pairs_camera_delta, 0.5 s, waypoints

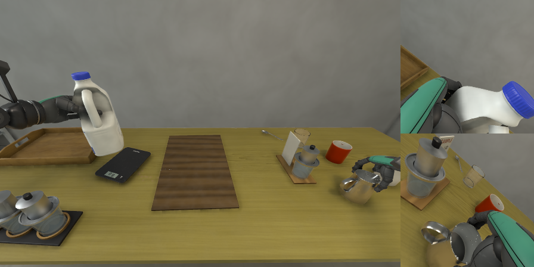R 630 173 584, 1 84 54, 0 -54 84, 70, tips 15 6 124, 24 92 125, 6 89 126, -10 43 56, -22 42 51. L -333 -89 500, 82 -2 58, 54 37 -75, 61, tips 5 -5 123, 22 -79 126, 4 -82 126, -12 -86 121, -26 -89 109. Base. Head 0 24. Camera 702, 0 -85 -53

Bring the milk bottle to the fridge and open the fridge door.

R: position x=+0 y=+1 z=-1 rotation rx=+0.0 ry=-0.1 rz=+0.0 grip=+25 thumb thumb_x=+0 thumb_y=-14 thumb_z=+0 index index_x=-1 index_y=+12 index_z=+0 middle middle_x=+0 middle_y=+11 middle_z=+0 ring ring_x=+0 ring_y=-2 ring_z=+5 little little_x=+0 little_y=-2 little_z=+4 | L: position x=+0 y=-2 z=-3 rotation rx=-0.4 ry=+0.1 rz=-0.1 grip=-15 thumb thumb_x=+10 thumb_y=-45 thumb_z=-8 index index_x=-1 index_y=+24 index_z=-6 middle middle_x=+1 middle_y=+17 middle_z=-5 ring ring_x=+0 ring_y=+4 ring_z=+0 little little_x=+0 little_y=+3 little_z=+1 | base forward=+0 left=+0 turn_left=+0.0
